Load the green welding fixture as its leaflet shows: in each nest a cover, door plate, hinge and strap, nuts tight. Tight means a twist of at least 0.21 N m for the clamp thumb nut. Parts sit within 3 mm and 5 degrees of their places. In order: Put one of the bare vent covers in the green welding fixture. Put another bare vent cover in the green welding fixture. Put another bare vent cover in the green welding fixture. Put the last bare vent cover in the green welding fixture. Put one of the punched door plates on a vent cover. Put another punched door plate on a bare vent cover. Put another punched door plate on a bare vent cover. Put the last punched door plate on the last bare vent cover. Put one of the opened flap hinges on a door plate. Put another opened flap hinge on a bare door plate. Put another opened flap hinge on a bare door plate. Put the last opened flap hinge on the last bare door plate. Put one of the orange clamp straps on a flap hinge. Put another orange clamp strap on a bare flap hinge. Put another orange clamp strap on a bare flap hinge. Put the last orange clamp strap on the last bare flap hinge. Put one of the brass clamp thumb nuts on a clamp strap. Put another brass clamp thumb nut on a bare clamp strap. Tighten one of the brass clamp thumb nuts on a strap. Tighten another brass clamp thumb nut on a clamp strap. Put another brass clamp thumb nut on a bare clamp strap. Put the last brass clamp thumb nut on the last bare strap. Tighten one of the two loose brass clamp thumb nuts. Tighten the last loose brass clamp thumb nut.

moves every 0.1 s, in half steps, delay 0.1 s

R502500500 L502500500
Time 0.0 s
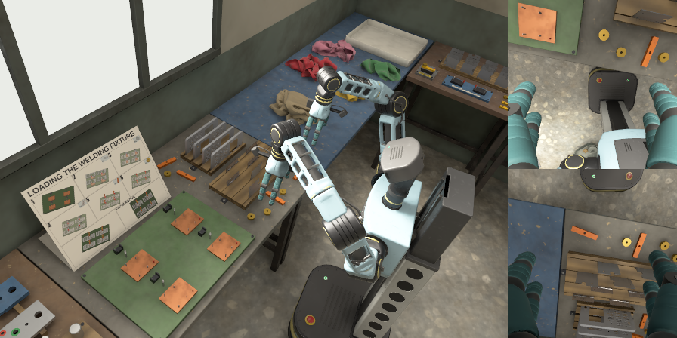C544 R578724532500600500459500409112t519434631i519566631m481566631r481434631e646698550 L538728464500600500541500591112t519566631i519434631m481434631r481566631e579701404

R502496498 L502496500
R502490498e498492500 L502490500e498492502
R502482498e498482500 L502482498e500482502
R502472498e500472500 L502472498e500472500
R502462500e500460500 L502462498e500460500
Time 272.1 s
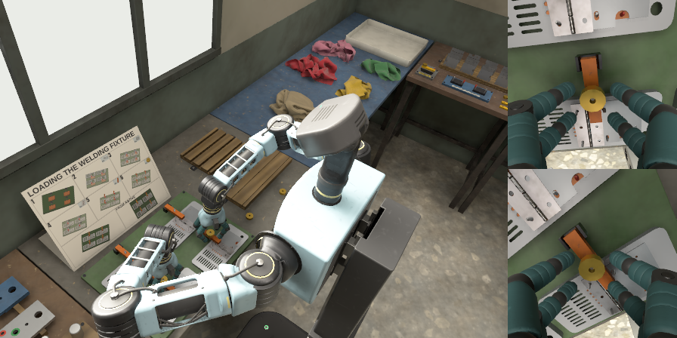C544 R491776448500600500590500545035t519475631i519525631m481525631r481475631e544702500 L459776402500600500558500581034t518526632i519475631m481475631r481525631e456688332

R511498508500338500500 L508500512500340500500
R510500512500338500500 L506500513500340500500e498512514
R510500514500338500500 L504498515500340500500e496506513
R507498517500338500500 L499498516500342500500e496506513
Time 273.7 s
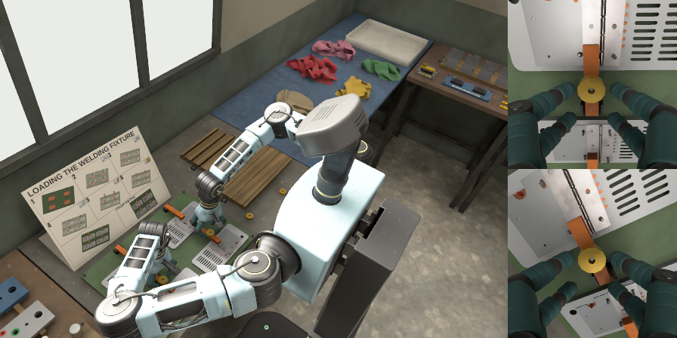C544 R487776453500600500415500447035t519475631i519525631m481525631r481475631e540691500 L454776405500600500444500417034t518526632i519475631m481475631r481525631e456694333

hold
hold
hold
Rt500505500i500495500m500495500r500504500 Lt500494500i500505500m500505500r500495500
hold
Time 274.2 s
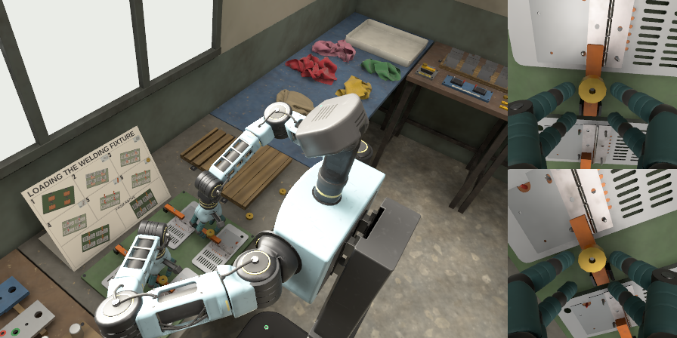C544 R487776453500600500418500443034t519475631i519525631m481525631r481475631e540691500 L454776405500600500448500414034t518525632i519475631m481475631r481525631e456694333

Rt500505500i500495500m500495500r500504500 Lt500494500i500505500m500505500r500495500
Rt500505500i500495500m500495500r500504500 Lt500494500i500505500m500505500r500495500
Rt499500500i500498500m500495500r500504500 Lt500499499i500501500m500505500r500495500
Rt500499500i500500499m500495500r500504500 Lm500505500r500495500
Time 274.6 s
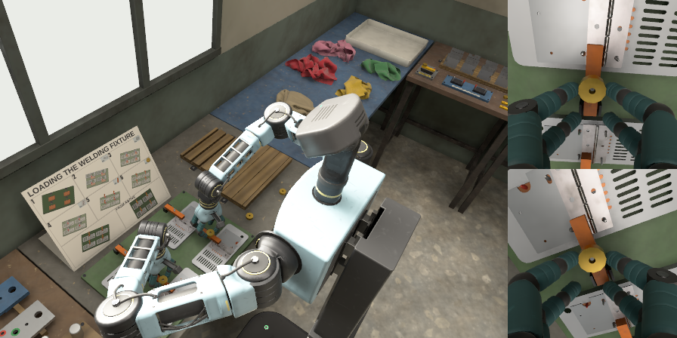C544 R487776453500600500418500443025t519480631i519521632m481519631r481480631e540691500 L454776405500600500448500414024t518519632i519479632m481481631r481519631e456694333

R502500500m500495500r500504500 L502500500m500505500r500495500
Rm500495500r500504500 Lm500505500r500495500
Rm500495500r500504500 Lm500505500r500495500
Ri500501500m500495500r500504500 Lm500505500r500495500
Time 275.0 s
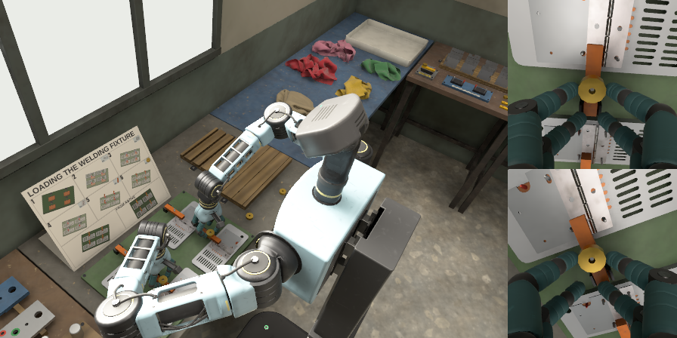C544 R487776453500600500418500443027t519478631i519521631m481513631r481485631e540691500 L454776405500600500448500414025t518520631i519479631m481487631r481513631e456694333

Rm500495500r500504500 Lm500505500r500495500
Rm500495500r500504500 Lm500505500r500495500
Rm500495500r500504500 Lm500505500r500495500
Rm500496500r500504500 Lt500495499i500508498m500506497r500494497
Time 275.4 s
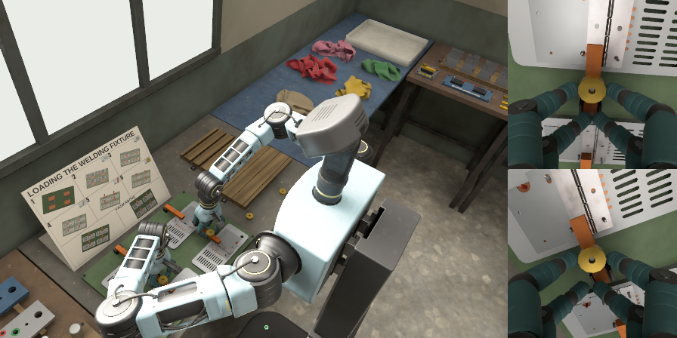C544 R487776453500600500418500443027t519479631i519522631m481507631r481489631e540691500 L454776405500600500448500414025t518520631i519479631m481492631r481508631e456694333

Rr500504500 Lt500486495i500522491m500519489r500481489
Rr500504500 Lt500478490i500534482m500529479r500471479
Rt500501499r500501499 Lt500477489i500535480m500530477r500470477
Rt500510497i500486496m500485493r500513494 Li500535480m500530478r500470478
Rt500519493i500473489m500473483r500525485
Rt500524489i500466482m500467475r500533477
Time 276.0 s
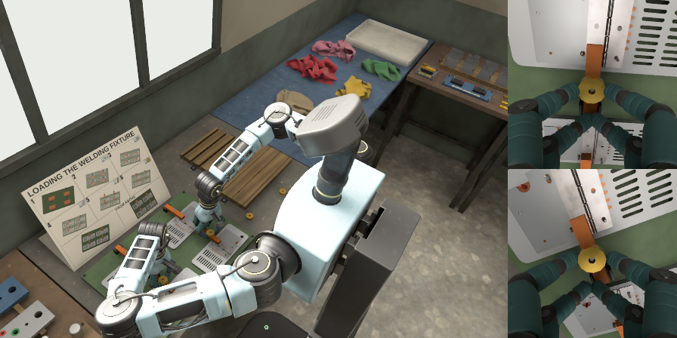C544 R487776453500600500418500443024t519480630i519520630m481505631r481492631e540691500 L454777405500600500448500414020t518518630i519481631m481495630r481505630e456694333

R504498501500508500500 L504496501500508500500
R510498504500546500500i500467482m500468475 L507496505500544500500
R515498505500590500500 L512498510500588500500
R521498506500624500500 L518498513500624500500
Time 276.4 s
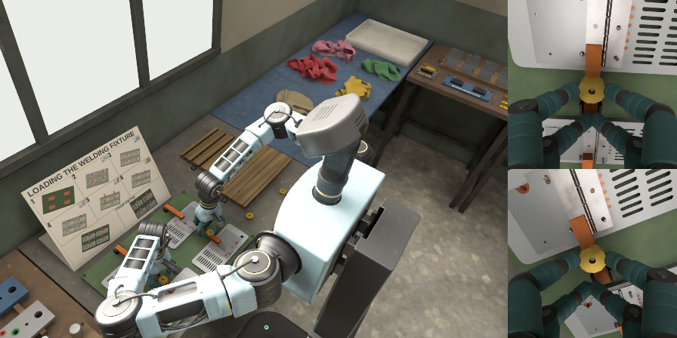C544 R487777453500600500415500447021t519482630i519519630m481503631r481493630e540691500 L454777405500600500444500417020t518518630i519481631m481495630r481505630e456694333

R524498502500642500500 L522498512500644502500e493492519
R527498498500650500500 L525498508500650502500e493488517
R525498494500654500500 L528496505500652502500
R524498490500654500500 L527496498498654500500
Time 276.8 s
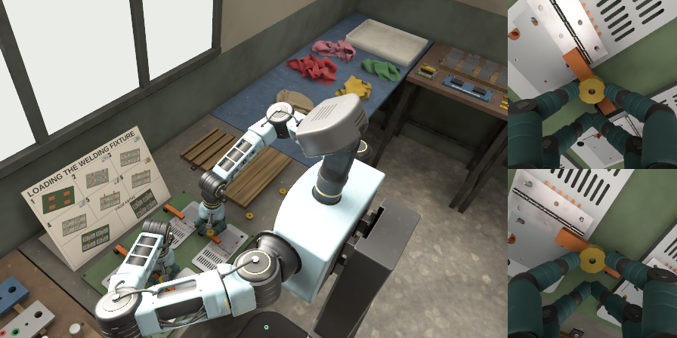C544 R491777454500600500402500522021t519482630i519519630m481503631r481493630e543693502 L457777407499600501402500481020t518518630i519481631m481495630r481505630e455693336

R523498486500654500500 L525498494498654500500
R519498481500654500500 L524498488498654500500
R514498478500654500500 L523496486500652500500e499484494
R510498475500656500500e499518494 L517496481500652500500
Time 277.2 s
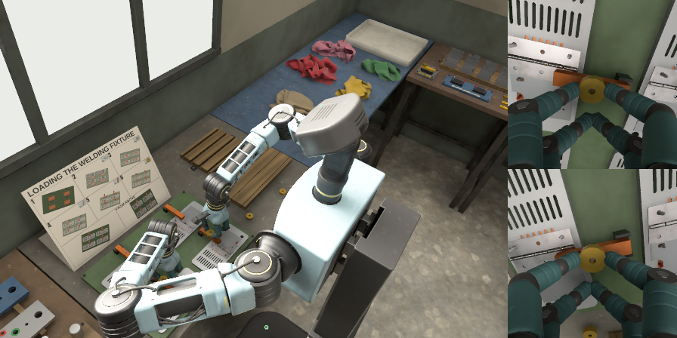C544 R494777451500600500449500586021t519482630i519519630m481503631r481493630e544695503 L460777406500600500419500558020t518518630i519481631m481495630r481505630e455692336

R506498475500656500500 L514496478500654500500
R500498476500654502500 L510498475500654502500
R496498477500654502500 L506496475500654502500
R491498478500652500500 L500496474500650502500
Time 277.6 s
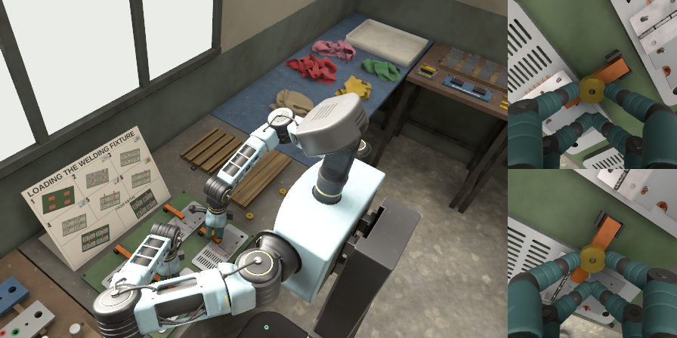C544 R494777448500600500518500598021t519482630i519519630m481503631r481493630e544698501 L462777404500600500476500597020t518518630i519481631m481495630r481505630e455690334

R489498482500646500500 L496496475500644500500
R488498486500630500500 L493496481500628500500e502482488
R488498490500612502500 L492496485500610500500
R489498492500598502500 L492496487500596502500
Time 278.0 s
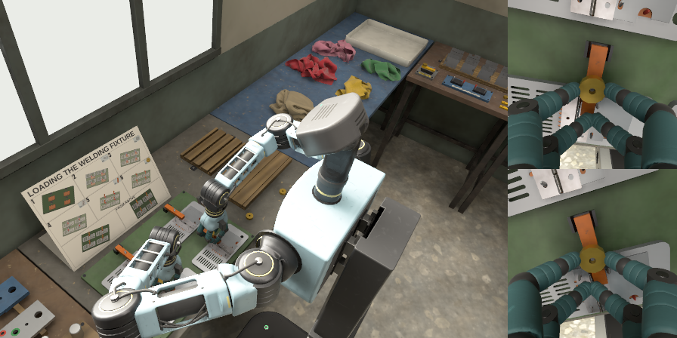C544 R492777445501600500586500552021t519482630i519519630m481503631r481493630e543703499 L462777400500600500556500583020t519518630i519481631m481495630r481505630e456688331

R489498494500590502500 L490496488500588502500
R490498496500586500500 L489496490500586502500
R490498496500580500500 L489496492500582500500
R494498499500560500500 L493496495500560500500
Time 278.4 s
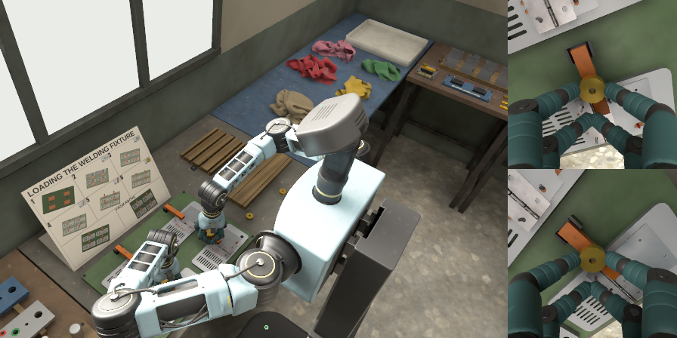C544 R490777445500600500600500506021t519482630i519519630m481503631r481493630e543705497 L460777399500600500588500548020t519518630i519481631m481495630r481505630e456686330

hold
hold
R502498498
hold
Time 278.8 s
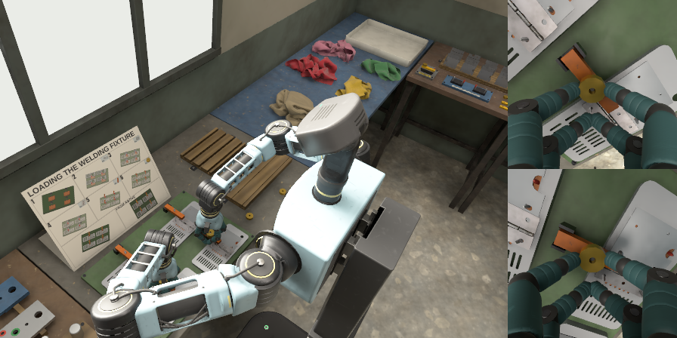C544 R489777445500600500599500487021t518482630i519519630m481503631r481493630e543706497 L459777398500600500596500529020t519518630i519481631m481495630r481505630e456686330

hold
R498498500502526500500 L496496497502526500500
R496498501502550500500 L492496497502550500500
R491498503500570500500 L490496498500570500500
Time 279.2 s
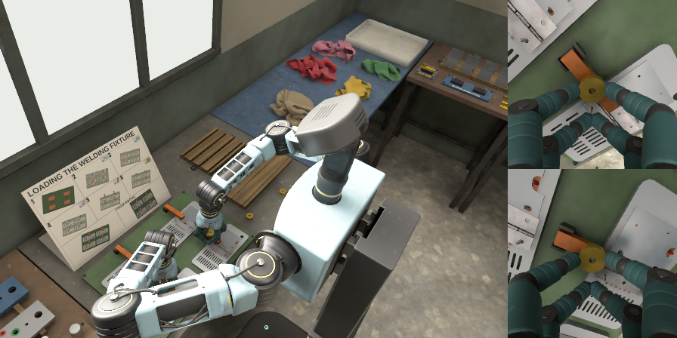C544 R489777444500600500599500484021t518482630i519519630m481503631r481493630e543706497 L459777398500600500596500527020t519518630i519481631m481495630r481505630e456686330

R491498503500576500500 L488496498500574502500
R493498503500560500500 L492496501500558502500
hold
hold
